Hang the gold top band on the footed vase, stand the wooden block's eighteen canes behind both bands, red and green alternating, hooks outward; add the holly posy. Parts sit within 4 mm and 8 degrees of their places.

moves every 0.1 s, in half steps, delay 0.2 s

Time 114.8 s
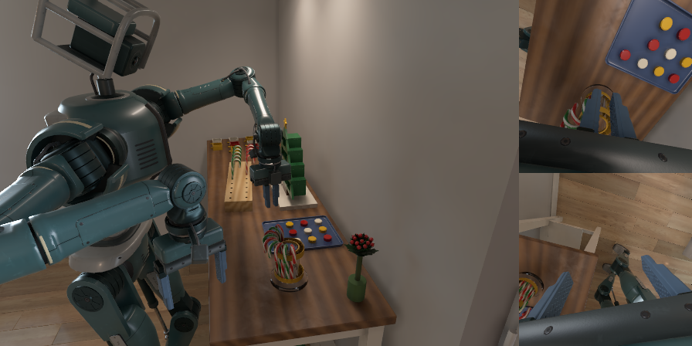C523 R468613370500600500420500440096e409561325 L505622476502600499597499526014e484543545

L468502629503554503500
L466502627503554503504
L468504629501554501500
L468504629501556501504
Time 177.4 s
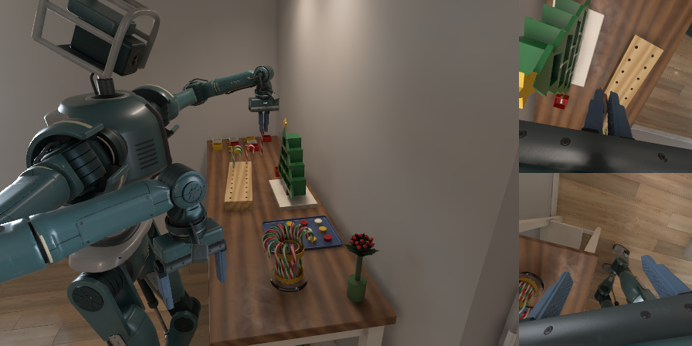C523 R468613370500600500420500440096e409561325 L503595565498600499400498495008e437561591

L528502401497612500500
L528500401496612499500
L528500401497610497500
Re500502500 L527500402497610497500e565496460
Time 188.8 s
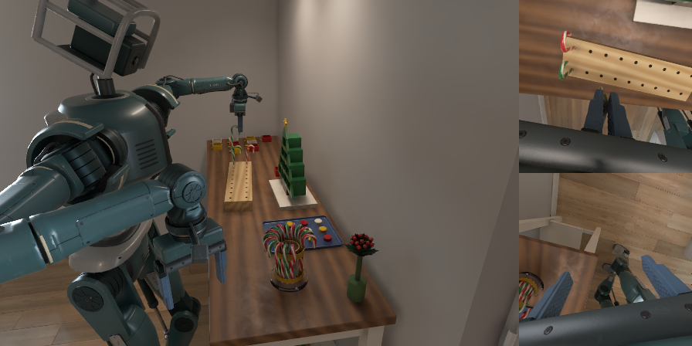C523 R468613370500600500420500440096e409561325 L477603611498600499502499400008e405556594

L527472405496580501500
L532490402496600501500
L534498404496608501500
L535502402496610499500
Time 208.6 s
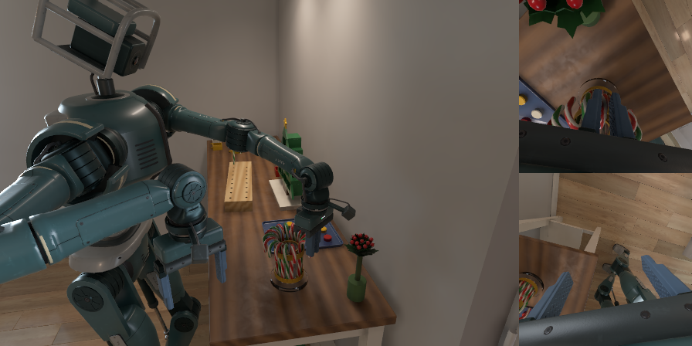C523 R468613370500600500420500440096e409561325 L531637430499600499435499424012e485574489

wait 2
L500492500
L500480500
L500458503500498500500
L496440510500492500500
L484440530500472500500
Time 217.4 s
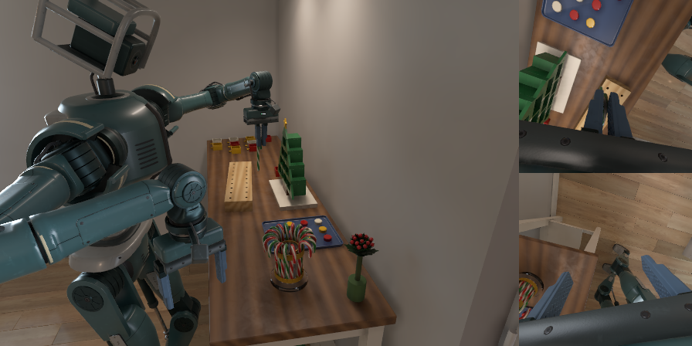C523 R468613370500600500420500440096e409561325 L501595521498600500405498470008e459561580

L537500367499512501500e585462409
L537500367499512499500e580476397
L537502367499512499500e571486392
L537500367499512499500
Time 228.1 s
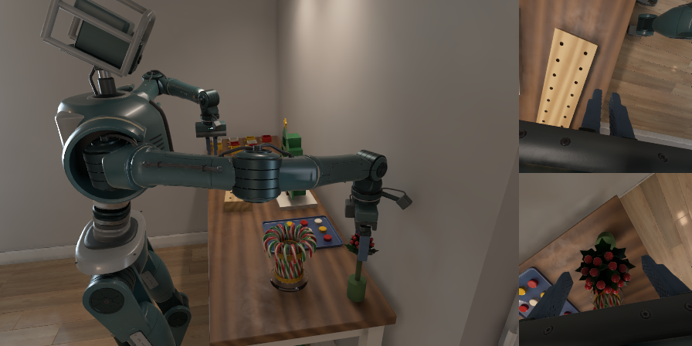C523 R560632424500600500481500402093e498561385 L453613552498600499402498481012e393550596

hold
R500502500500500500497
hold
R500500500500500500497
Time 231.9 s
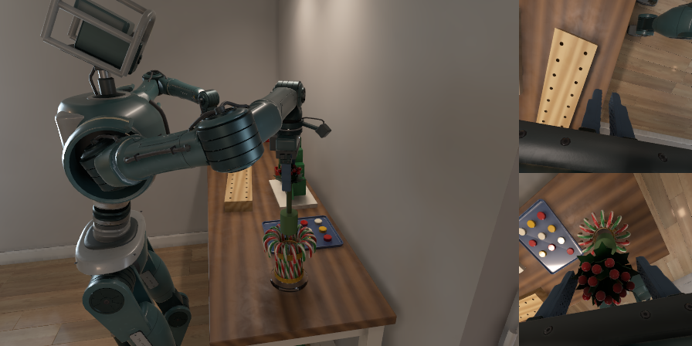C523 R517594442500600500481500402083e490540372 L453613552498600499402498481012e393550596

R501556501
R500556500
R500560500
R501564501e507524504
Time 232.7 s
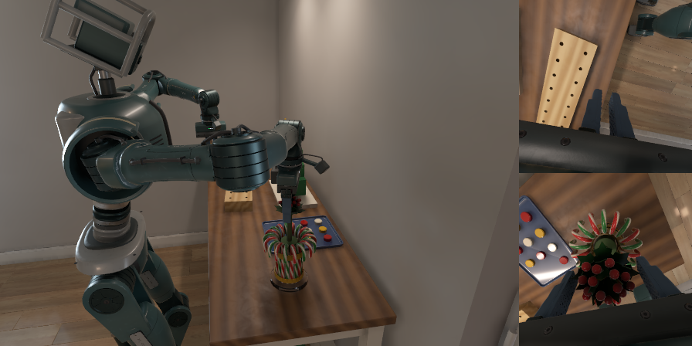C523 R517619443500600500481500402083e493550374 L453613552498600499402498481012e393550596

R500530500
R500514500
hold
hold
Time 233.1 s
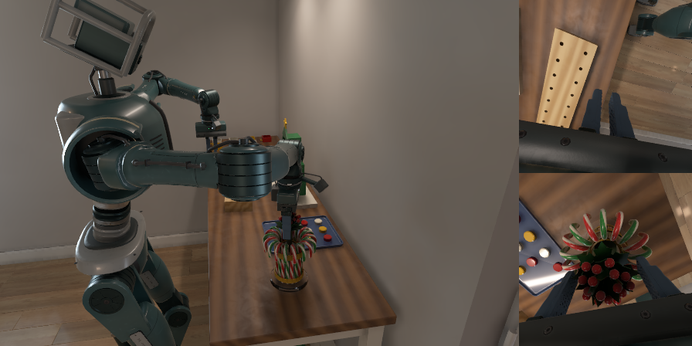C523 R517628443500600500481500402083e494553374 L453613552498600499402498481012e393550596

hold
R500504500500500500517
hold
hold
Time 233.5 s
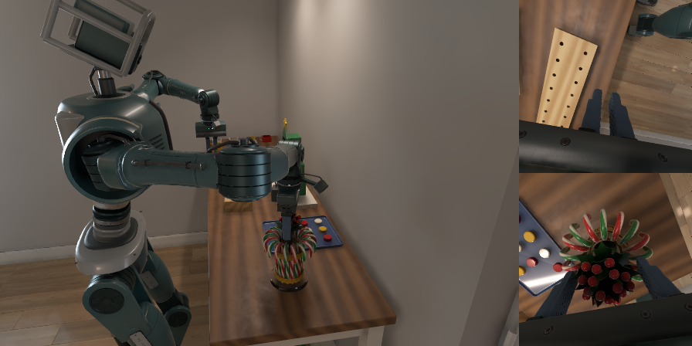C523 R517628443500600500481500402089e494553374 L453613552498600499402498481012e393550596

hold
R500494500
R500488500
R500472500
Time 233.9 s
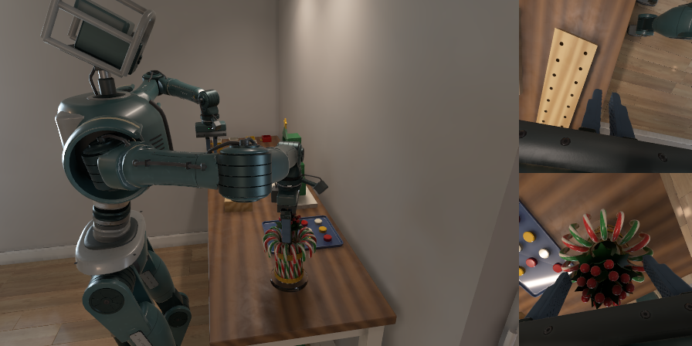C523 R517628443500600500481500402100e494553374 L453613552498600499402498481012e393550596

R499450499
R499428499
R497414494
R494416480
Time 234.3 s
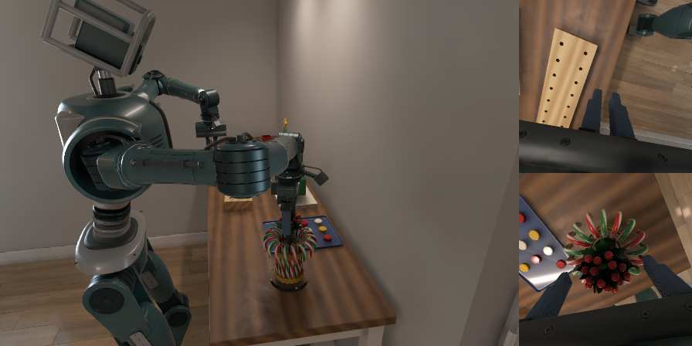C523 R517618443500600500481500402100e492550373 L453613552498600499402498481012e393550596

R487432459
R480454435e460484443
R473474414
R467488402
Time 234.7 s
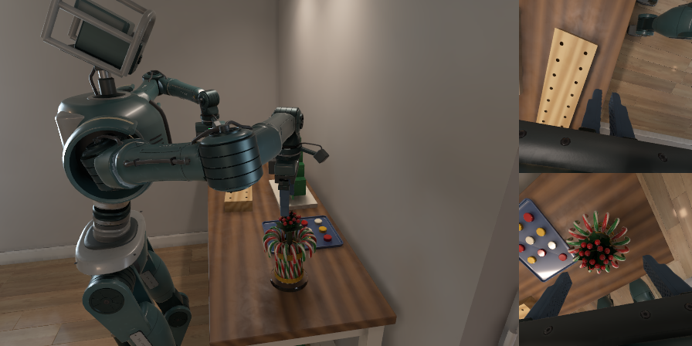C523 R515604435501600500481500402100e487545365 L453613552498600499402498481012e393550596

R467492402
R474494418
R483496443
R490498470499498501500
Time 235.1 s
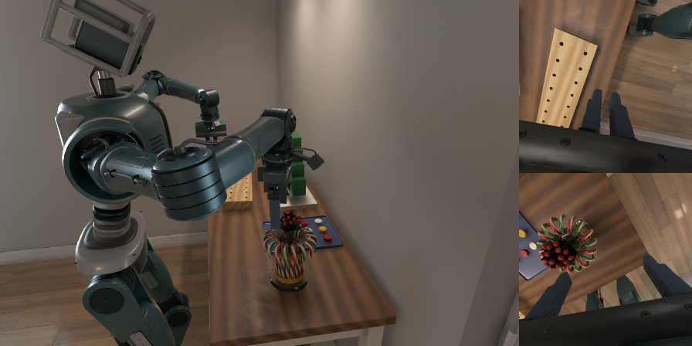C523 R508601416501600501481501402100e473549349 L453613551498600499402498481012e393550596

R496500487
hold
hold
hold
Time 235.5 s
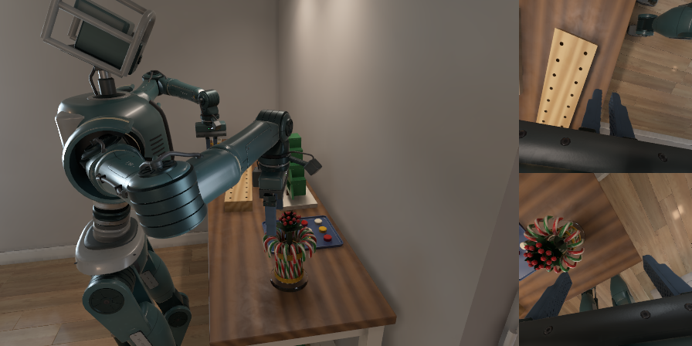C523 R507601412500600500482500402100e470550347 L453613552498600499402498481012e393550596

hold
hold
hold
hold
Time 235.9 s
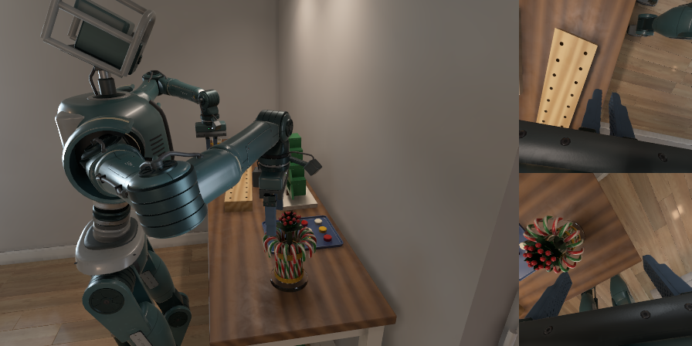C523 R507601412500600500482500402100e470550347 L453613552498600499402498481012e393550596

hold
hold
hold
hold
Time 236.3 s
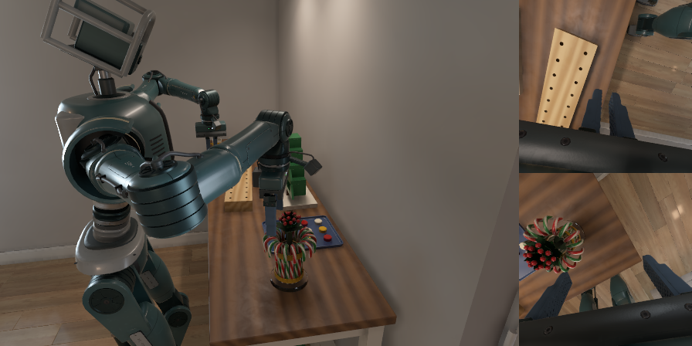C523 R507601412500600500482500402100e470550347 L453613552498600499402498481012e393550596

done
